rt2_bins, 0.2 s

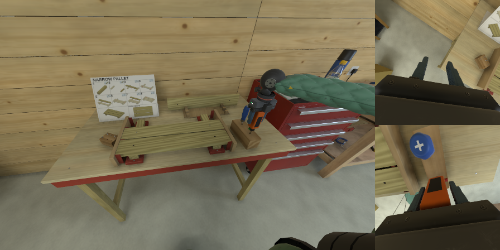R 599 -442 160, 0 0 -100, 7 -100 0, 58. L 499 660 304, 51 18 -84, 34 -94 0, 46. Base. Head -9 39. Camera 141 -13 553, 76 -12 -63, -16 -99 0

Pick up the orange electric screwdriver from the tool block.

0 128 129 125 128 128 128 121 128 128 128 128 128 128 149 128 128 128 128 128
